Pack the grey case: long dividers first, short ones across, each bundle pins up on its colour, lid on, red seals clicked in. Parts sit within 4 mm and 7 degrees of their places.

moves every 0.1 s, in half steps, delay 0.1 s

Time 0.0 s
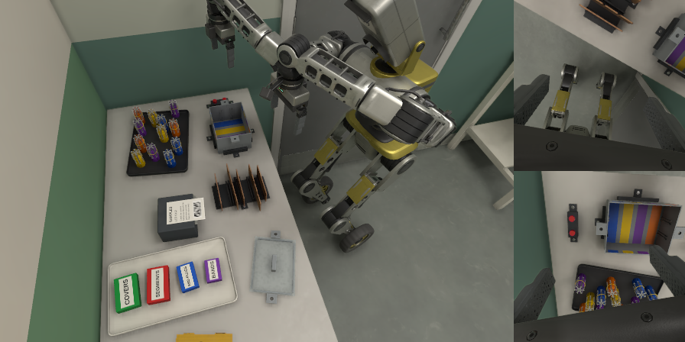C555 R473663486500600500551500414110e525640448 L523662411500600500449500586110e580619370

hold
B501500505
B505500518
B511500535
R498500495 B515501549
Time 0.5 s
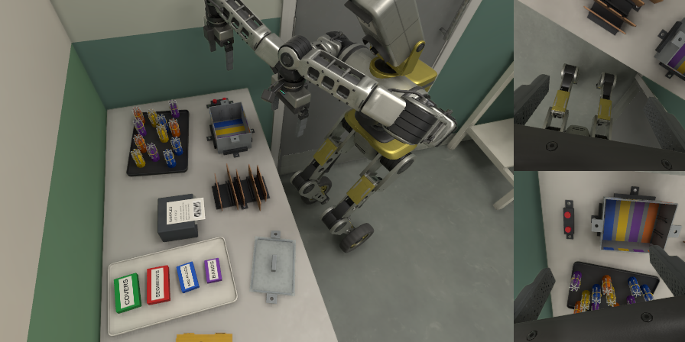C555 R471663481500600500554500416110e525640446 L523661408500600500446500584110e582619369

L500500496 B518501560
B519501565
R501500498 L501500498 B519501564
B517501558
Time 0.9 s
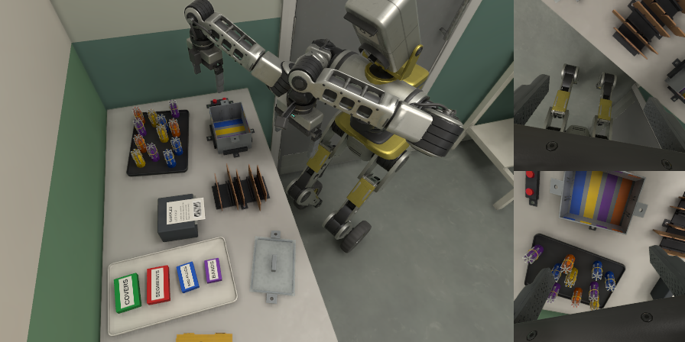C555 R463663449500600500569500427110e523640427 L528662387500600500431500573110e592619361

B514501548
B510500534
R499500504 L500500503 B505500517
L499500504 B500500508
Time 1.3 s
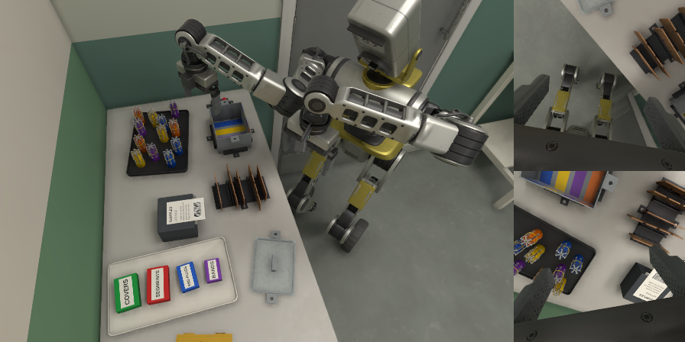C555 R461663427500600500577500437110e524640411 L534662374500600500423500563110e602619356

R500500506 B497500512
R501498501 B496500525
B494500538
R502500496 B493500549
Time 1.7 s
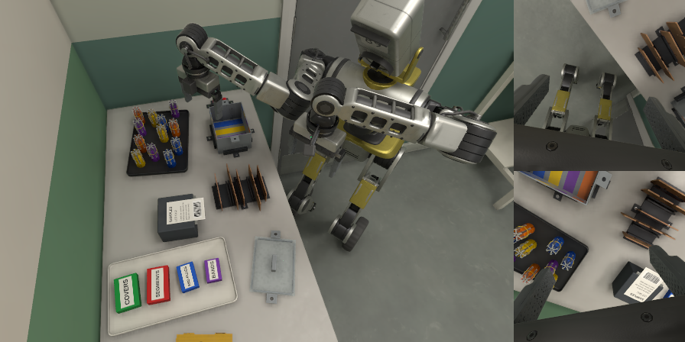C555 R463663421500600500581500441110e526640408 L539662372500600500419500559110e607619356

L502498499 B492500558
B490499566
R500500497 L502500499 B489499572
B489499575
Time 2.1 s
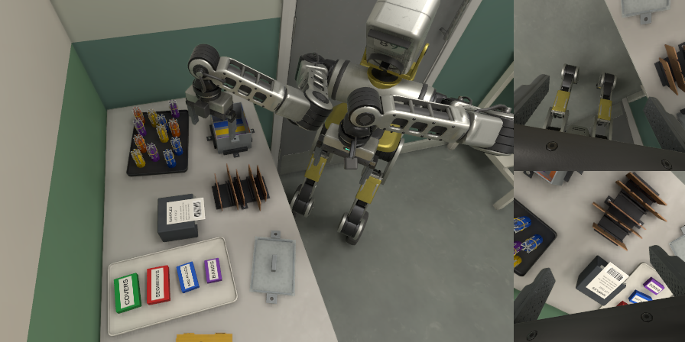C555 R474664399500600500590500457110e537640399 L557662365500600500410500543110e625619362

B489499576
R500500500 B489499575
B489499572
B490500568
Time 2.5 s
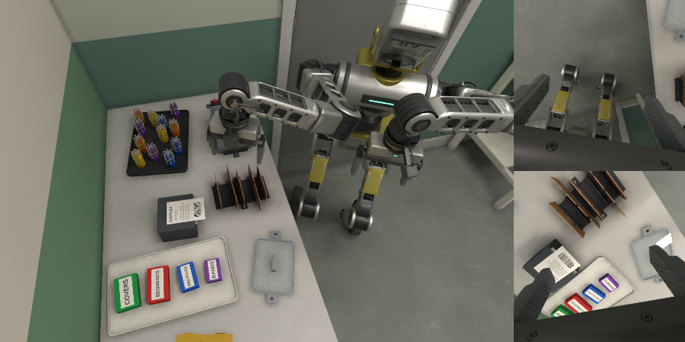C555 R492663376500600500598500479110e553640390 L581662362500600500402500521110e648619375

B491500561
B492500552
R498500500 B494499542
L498500500 B496499531
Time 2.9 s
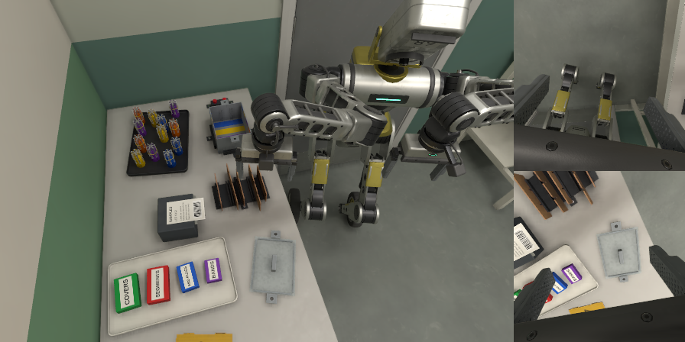C555 R509663362500600500600500496110e568640386 L599662364500600500400500504110e664619389

R498500500 B497500519
R498500502
R498500502 L498500500
hold
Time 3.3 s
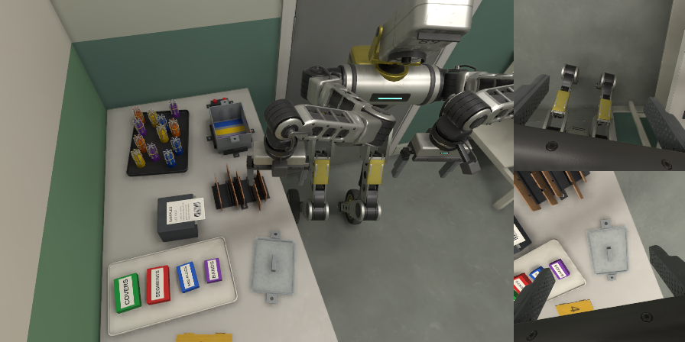C555 R514663359500600500600500501110e573640385 L604662365500600500400500499110e668619394

hold
hold
E497500
E481501
E452502
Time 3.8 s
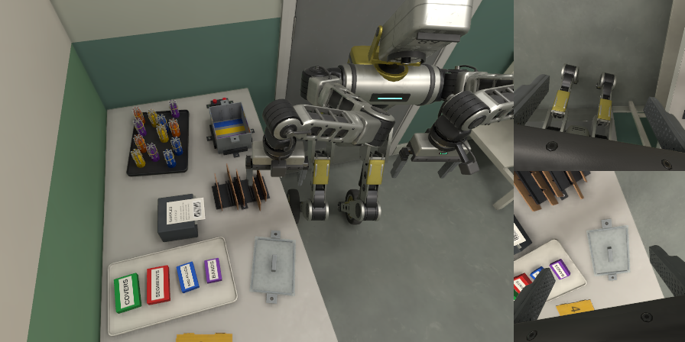C555 R514663359500600500600500501110e573640385 L603662364500600500400500499110e668619394

E418503
E389504
E370505
E366505
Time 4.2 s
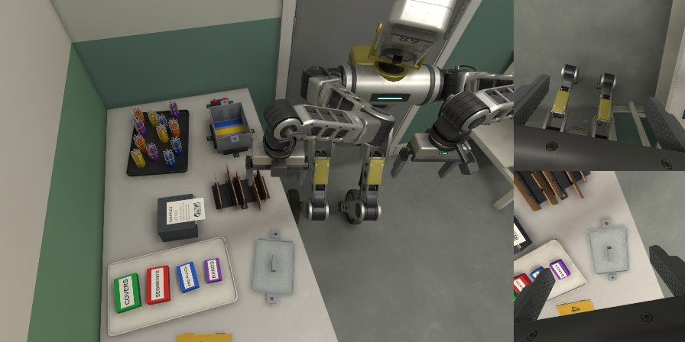C555 R514663359500600500600500501110e573640385 L603662364500600500400500499110e668619394

E376504
E400503
E434502
hold
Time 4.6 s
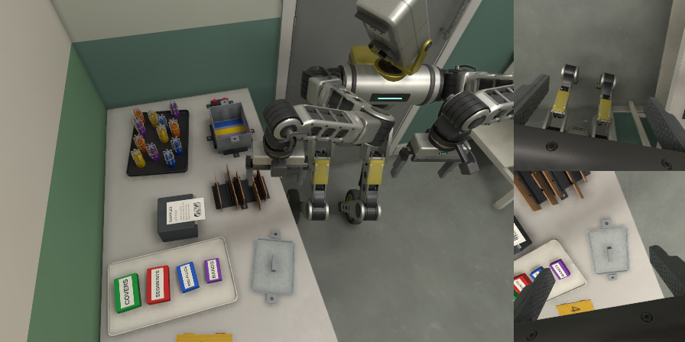C555 R514663359500600500600500501110e573640385 L603662365500600500400500499110e668619394

hold
hold
hold
hold
hold
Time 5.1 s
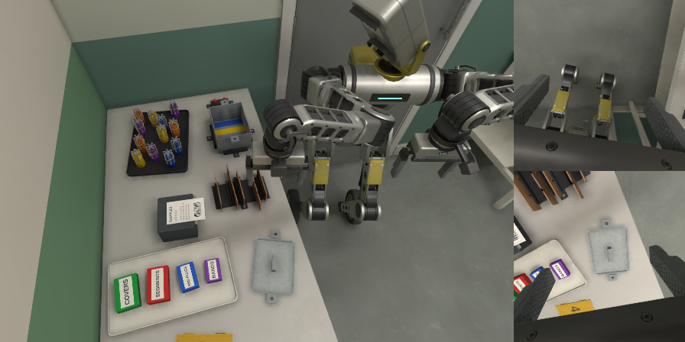C555 R514663359500600500600500501110e573640385 L603662364500600500400500499110e668619394

R496512511500498500460e507496504
R490528524500496500460e512506503
R483550545500492500460e510538492
R476572565500488500460e505564484
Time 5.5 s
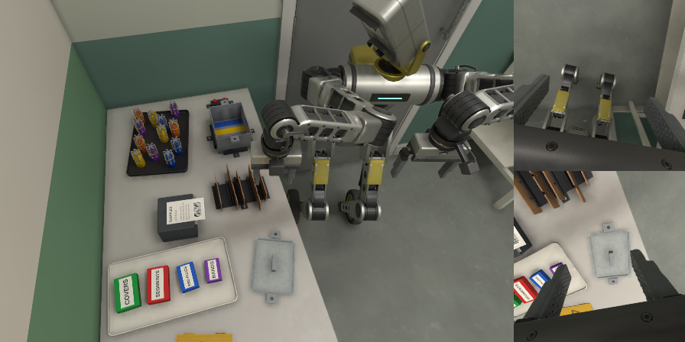C555 R512667362500600500600500503058e574641386 L603662365500600500400500499110e668619394

R473586574500486500460e504570486
R472588579500484500500
R471590581502484501500
R471588578502486501500
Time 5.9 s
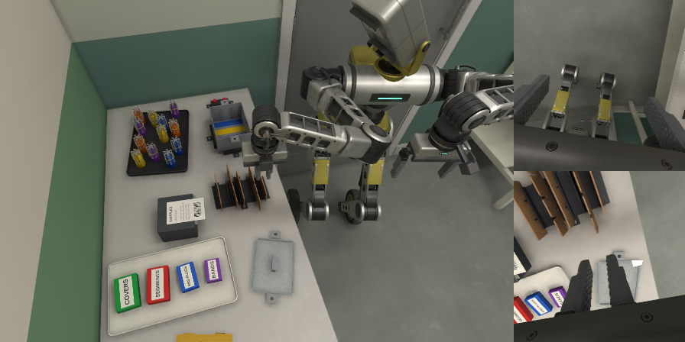C555 R506686379500600499599500514018e574654383 L603662364500600500400500499110e668619394

R474576568500486500500
R480562558500488500500
R487542539502492501500
R491524523
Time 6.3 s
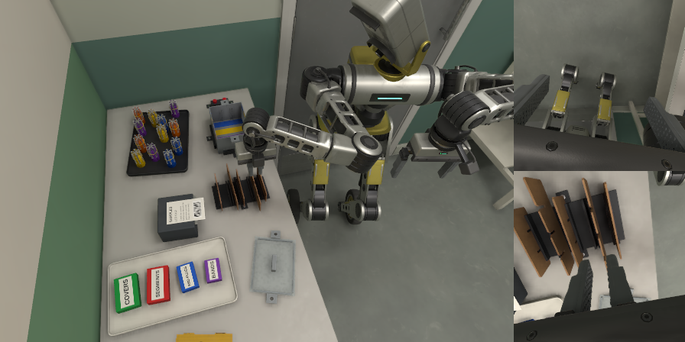C555 R501702393500600499597500524018e571661381 L603662365500600500400500499110e668619394

R496512511
hold
hold
hold
R504514498
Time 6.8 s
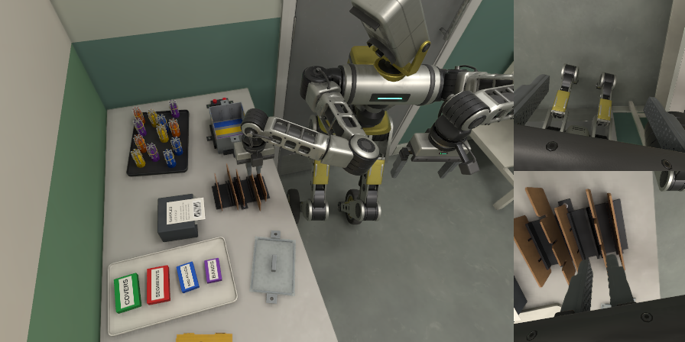C555 R500704395500600500597500524018e570663381 L603662364500600500400500499110e668619394

R504530498501498498500
R503542499
R500548500
R500552500
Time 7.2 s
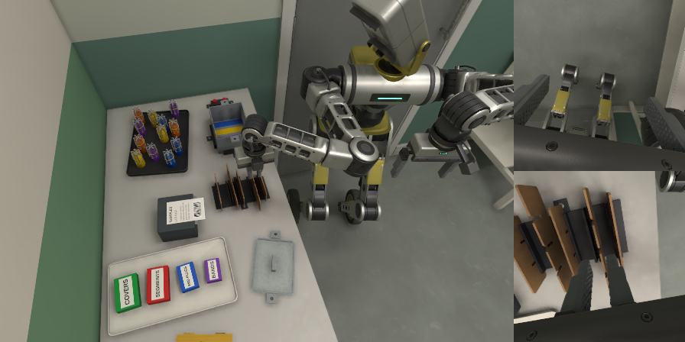C555 R501710395501600500597499525018e571667381 L603662364500600500400500499110e668619394

R500550500
R500540500
R500530500
R500516500
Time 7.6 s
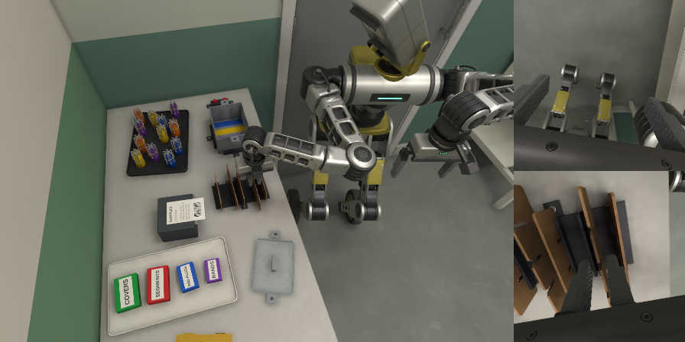C555 R501720395501600500597499525018e571673382 L603662364500600500400500499110e668619394

hold
hold
R500498500500500500482
hold
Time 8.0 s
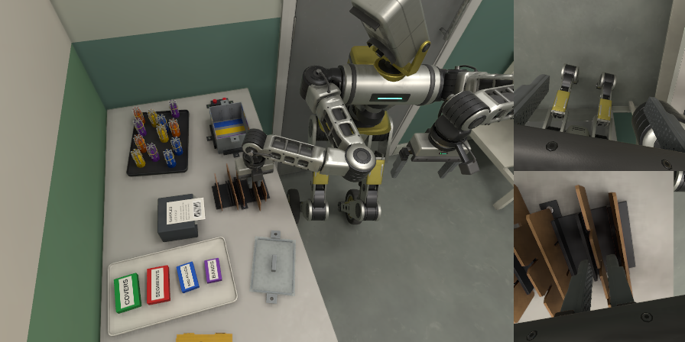C555 R501722395500600500597499525018e572674382 L603662365500600500400500499110e668619394

R500500500
hold
R500498500
R500484500
R500464500
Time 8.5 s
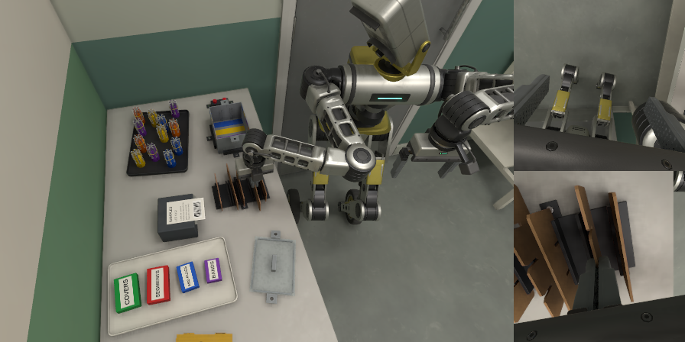C555 R501722395500600500597499525001e572674382 L603662364500600500400500499110e668619394

R500438500
R499418502
R494422518
R488438540
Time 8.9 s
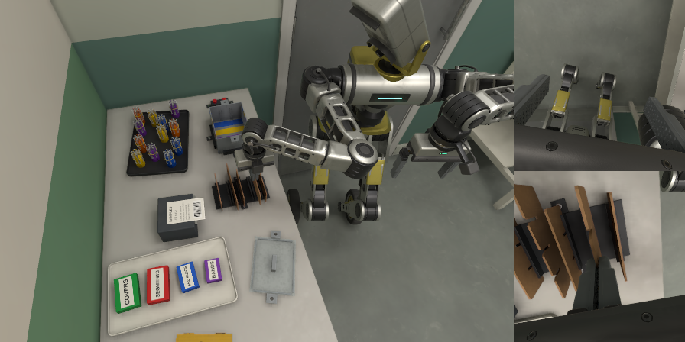C555 R501709395500600500597500525001e571667381 L603662364500600500400500499110e668619394

R480460574
R471480601e429468486
R467492615e408464490
R465498619e394466496
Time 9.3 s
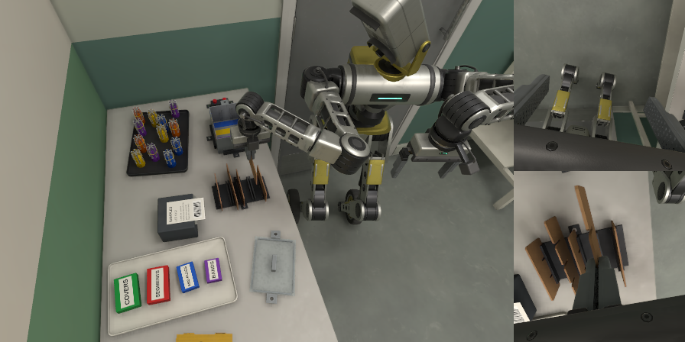C555 R497700410501600500597500525001e560659379 L603662364500600500400500499110e668619394

R465502619e381472505
R465502619501498503500
R467500620
R467500615
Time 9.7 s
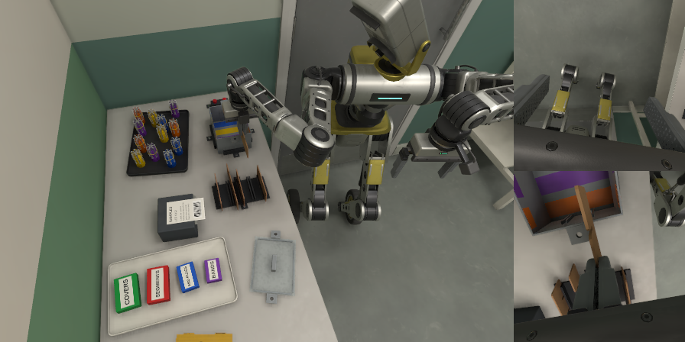C555 R489700435500600499597500526001e534651380 L603662364500600500400500499110e668619394

R469500600
R475500583
R483500557
R489500535
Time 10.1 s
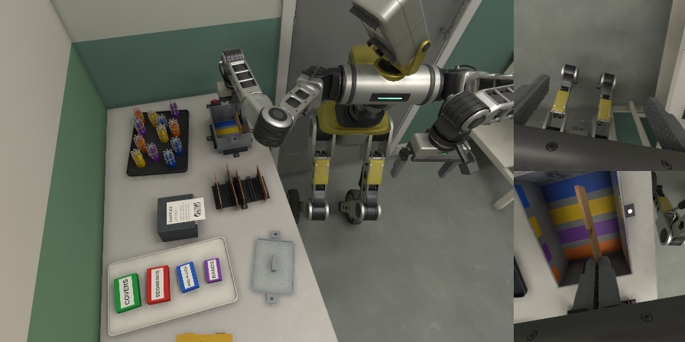C555 R483700457500600499597500526001e510646391 L603662365500600500400500499110e668619394

R495500516
hold
hold
hold
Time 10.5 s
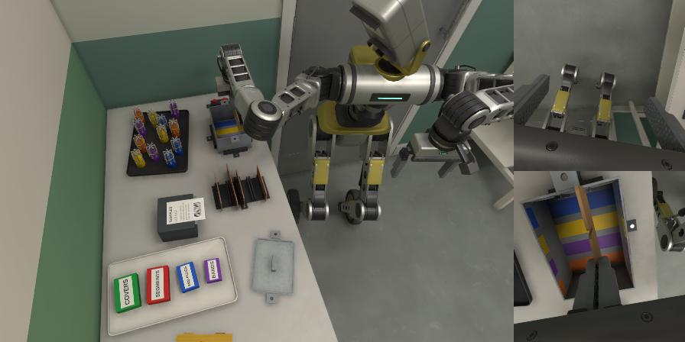C555 R482700462500600500597500526001e506645394 L603662364500600500400500499110e668619394

R500510500500502500500
R501522498
R501534498500502500500
R500544500
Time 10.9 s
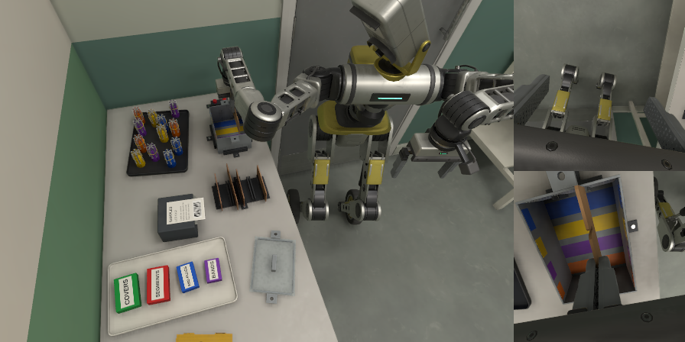C555 R482703462500600500597500525001e506646394 L603662365500600500400500499110e668619394

R499552502
R500556500
R501558498
R500554500
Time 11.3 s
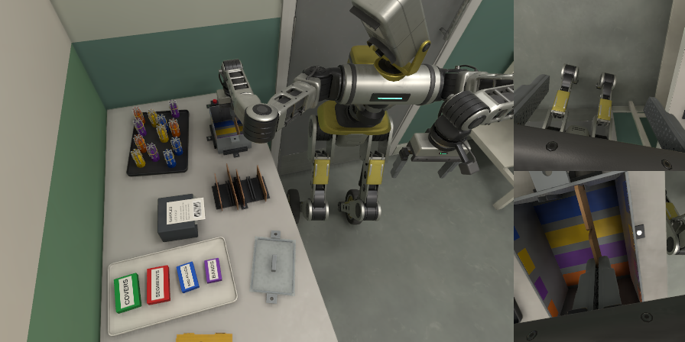C555 R482715462500600500597500525001e504648394 L603662365500600500400500499110e668619394

R500542500
R500528500
R500514500
hold
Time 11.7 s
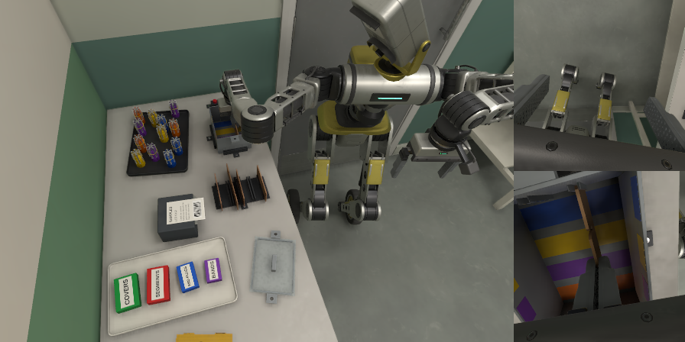C555 R482723462500600500597500525001e503650395 L603662364500600500400500499110e668619394

R500504500
hold
R500500500
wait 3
R500500500500500500513
hold
hold
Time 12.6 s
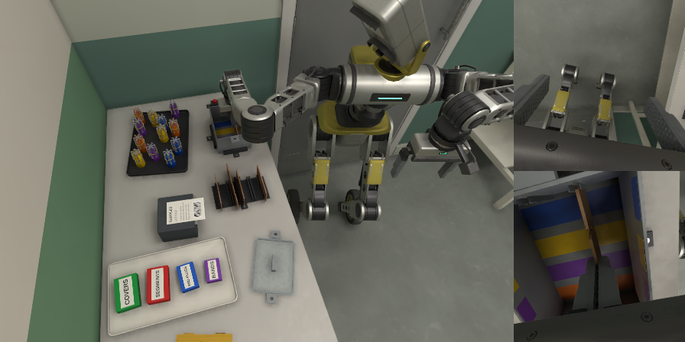C555 R482723462500600500597500525007e503650395 L603662364500600500400500499110e668619394

hold
hold
R500488500
R500472500
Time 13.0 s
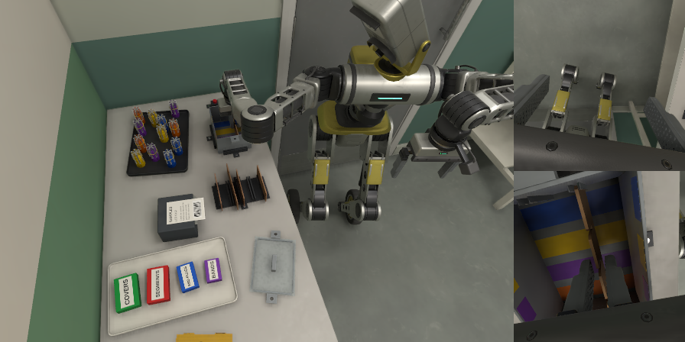C555 R482723462500600500597500525014e503650395 L603662364500600500400500499110e668619394

R500452496
R500438484
R501446452
R500466417
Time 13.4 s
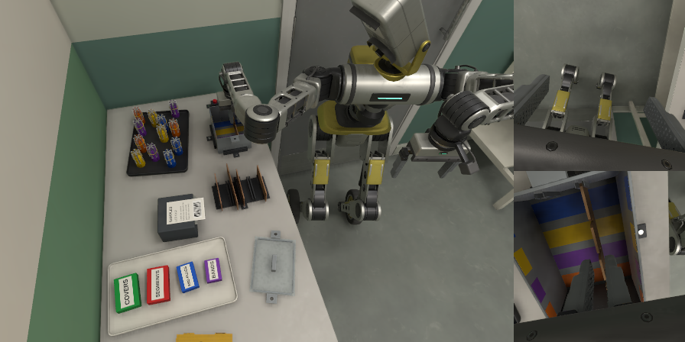C555 R482713460500600500597500525014e506647393 L603662365500600500400500499110e668619394

R500484389
R500496377499498497500
R500500373
R500500373500498500500
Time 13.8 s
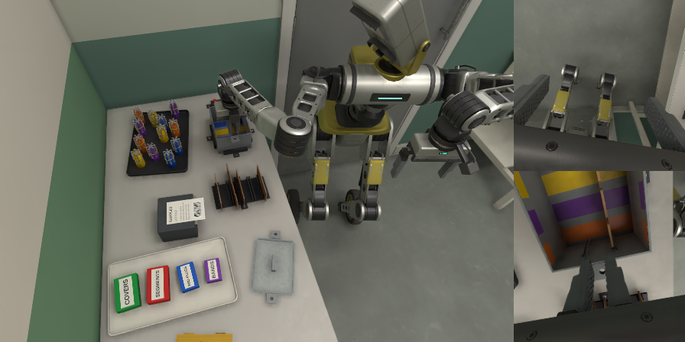C555 R482708438500600500597500525014e527648382 L603662364500600500400500499110e668619394

R500500373
R499502374498498499500
R498506388
R499510407
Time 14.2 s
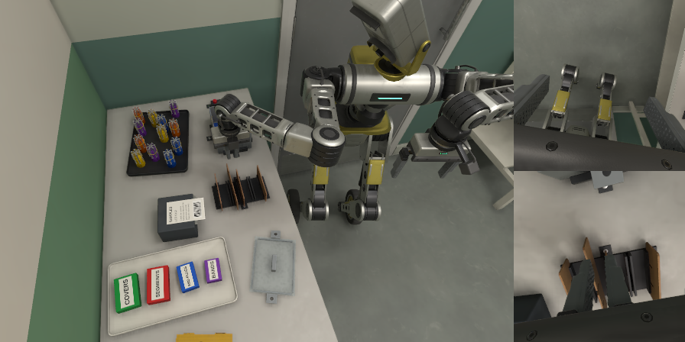C555 R482708410501600501596499527014e547652378 L603662364500600500400500499110e668619394

R500514437
R500516465
R500512484
hold
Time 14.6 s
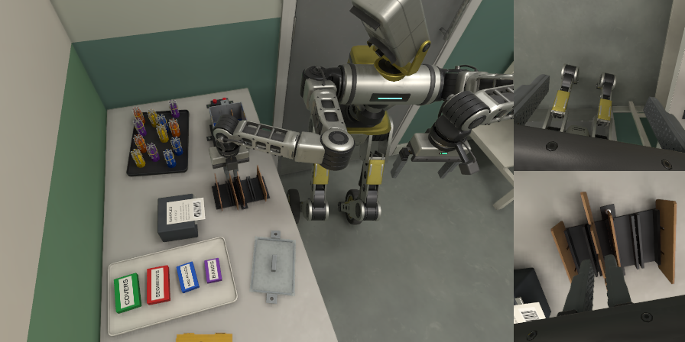C555 R482711396501600500596499527014e552655378 L603662364500600500400500499110e668619394

R499500502500498500500
hold
hold
R498512499499500502500
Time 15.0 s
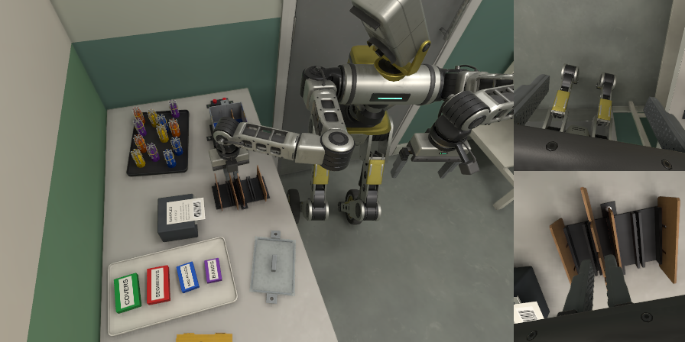C555 R482712395501600500596499528014e552655378 L603662365500600500400500499110e668619394

R498526499
R500538500
R500542500
R500536500
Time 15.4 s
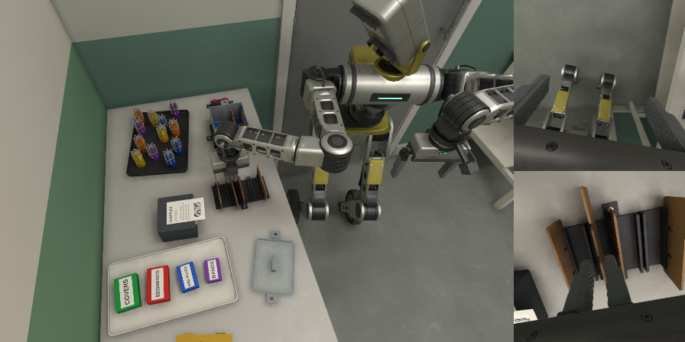C555 R482717395500600500596500528014e552658378 L603662364500600500400500499110e668619394

R500524500
R500512500
hold
hold
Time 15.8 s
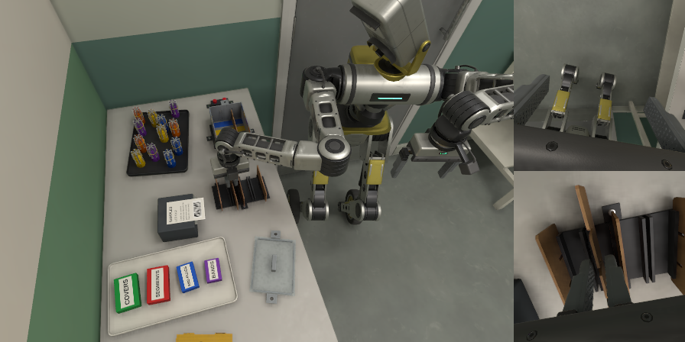C555 R482722395500600500596500528014e552661378 L603662364500600500400500499110e668619394

hold
R500500500499500502485
hold
hold
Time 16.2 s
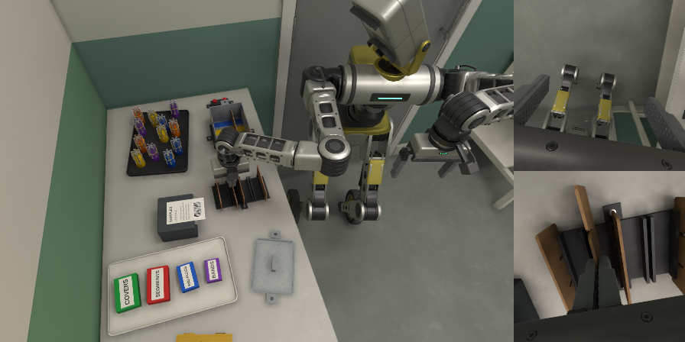C555 R482722395500600499596501528002e552661378 L603662364500600500400500499110e668619394

hold
R500492500
R500478500
R500454500
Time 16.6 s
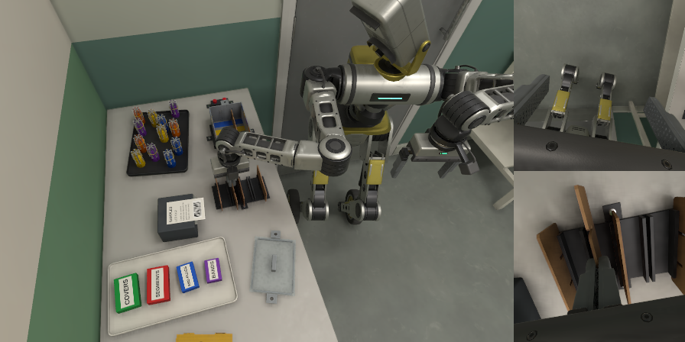C555 R482721395500600499596501528001e552661378 L603662364500600500400500499110e668619394

R500428500
R500420507
R498430520
R492448549
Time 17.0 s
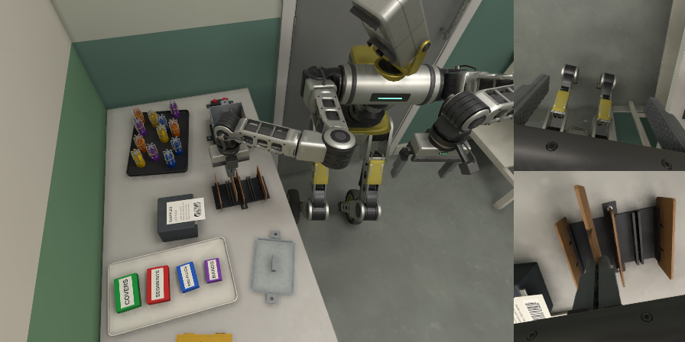C555 R482706396499600499596501528001e553653378 L603662364500600500400500499110e668619394

R486466582501502498500
R483482604
R482494614
R482498617502502501500
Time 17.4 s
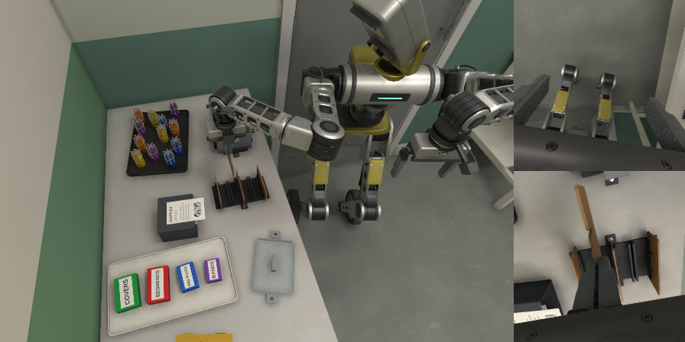C555 R479700415500600499596500527001e544647379 L603662365500600500400500499110e668619394

R481500616
R481500616502502501500
R482500614
R485500605
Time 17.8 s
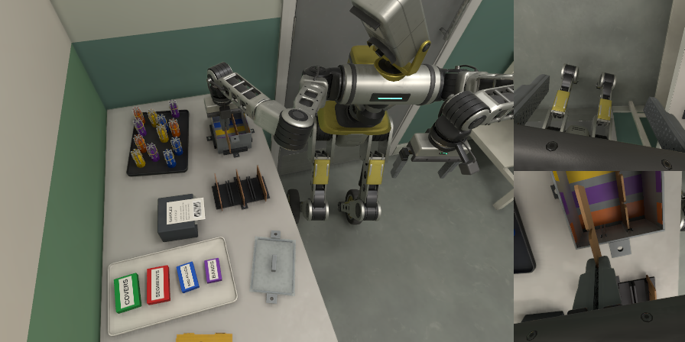C555 R475700440500600499597500525001e525643384 L603662364500600500400500499110e668619394

R486500587
R490500564502502501500
R494500543
R496500523
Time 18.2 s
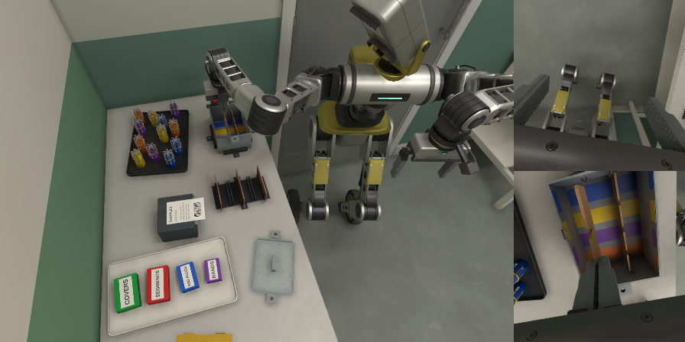C555 R473700458500600500597500524001e508640394 L603662365500600500400500499110e668619394

hold
hold
hold
hold
R500512500
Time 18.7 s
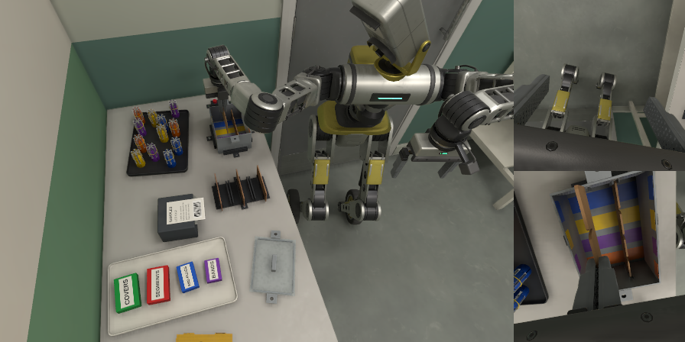C555 R472700459499600500597501524001e506640395 L603662364500600500400500499110e668619394

R500524500499498497500
R500534500
R498542499
R501550498
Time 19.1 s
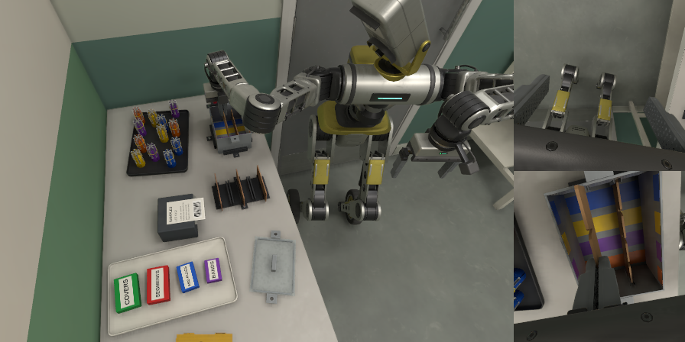C555 R472705459501600500597499525001e505641396 L603662365500600500400500499110e668619394

R500556500
R500558500
R500556500
R500544500
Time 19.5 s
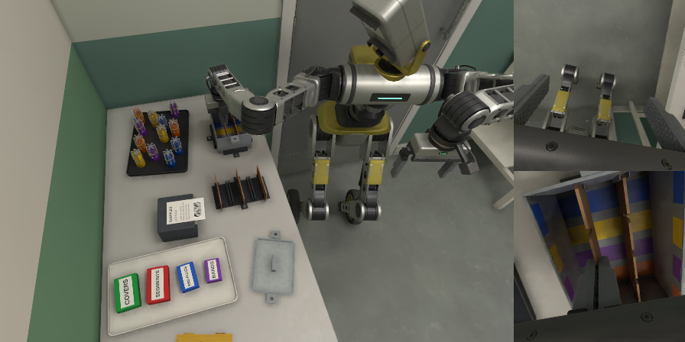C555 R472718459501600500597499525001e503644397 L603662365500600500400500499110e668619394

R500528500
R500514500
hold
R500504500
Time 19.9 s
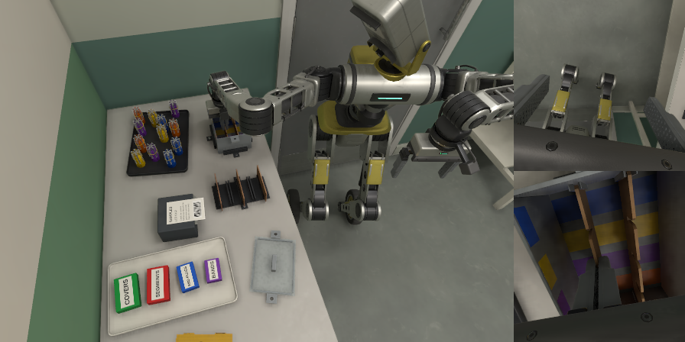C555 R472723459500600500597500525001e501645397 L604662364500600500400500499110e668619394

hold
hold
R500500500
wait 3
R500500500500500500522
hold
hold
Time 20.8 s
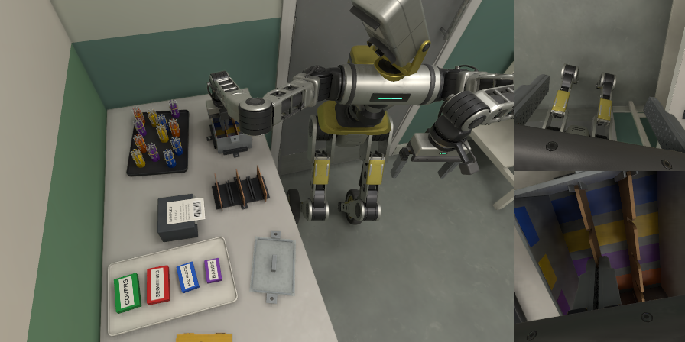C555 R472723459500600500597500525001e501645397 L603662364500600500400500499110e668619394

hold
hold
R500488500
R500470500
